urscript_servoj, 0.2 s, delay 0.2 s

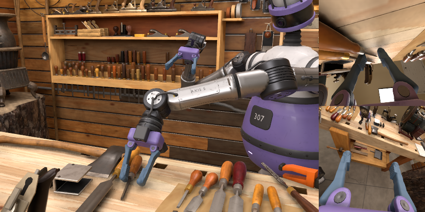R joints 41 45 2 141 -103 94 12, 410 -217 227, 66 55 -51, 68 -72 11, 100. L joints 96 7 -121 40 74 -66 -91, 767 244 24, 50 45 -74, -70 71 -4, 30. Torso joints 166. Camera 970 898 373, -38 -90 -24, -92 39 0
servoj([0.7155, 0.7792, 0.0318, 2.4553, -1.8047, 1.6331, 0.2138]) # right
rq_move(0) # right
servoj([1.6772, 0.1173, -2.1159, 0.7000, 1.2959, -1.1603, -1.5958]) # left
rq_move(178) # left
set_torso([0.166])

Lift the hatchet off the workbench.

servoj([1.6827, 0.1293, -2.1168, 0.7220, 1.2938, -1.1641, -1.5875]) # left
